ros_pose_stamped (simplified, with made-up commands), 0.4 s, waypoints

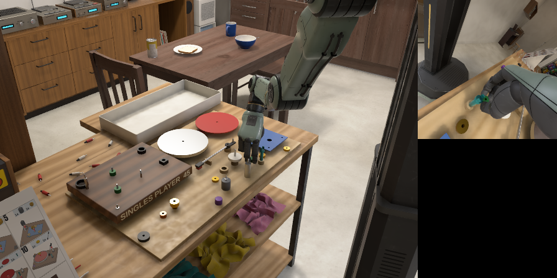R 307 -387 51, 1 -1 -100, 2 100 -1, 11, tips 19 41 148, 31 72 150, 8 69 149, -13 48 73. Base. Camera 56 831 869, 28 -81 -52, -94 -33 0
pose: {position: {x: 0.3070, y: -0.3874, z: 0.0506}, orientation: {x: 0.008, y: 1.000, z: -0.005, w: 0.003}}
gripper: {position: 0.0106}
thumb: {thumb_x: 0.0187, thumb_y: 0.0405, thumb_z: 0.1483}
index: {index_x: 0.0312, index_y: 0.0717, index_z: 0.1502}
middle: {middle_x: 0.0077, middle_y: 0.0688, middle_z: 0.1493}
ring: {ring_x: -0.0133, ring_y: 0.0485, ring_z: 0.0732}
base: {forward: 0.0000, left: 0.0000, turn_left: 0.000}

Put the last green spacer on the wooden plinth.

pose: {position: {x: 0.3058, y: -0.3876, z: 0.0703}, orientation: {x: 0.035, y: 0.996, z: -0.081, w: 0.033}}
gripper: {position: 0.0006}
thumb: {thumb_x: 0.0214, thumb_y: 0.0585, thumb_z: 0.1425}
index: {index_x: 0.0288, index_y: 0.0605, index_z: 0.1466}
middle: {middle_x: 0.0076, middle_y: 0.0614, middle_z: 0.1461}
ring: {ring_x: -0.0133, ring_y: 0.0498, ring_z: 0.0688}
base: {forward: 0.0003, left: 0.0000, turn_left: 0.000}
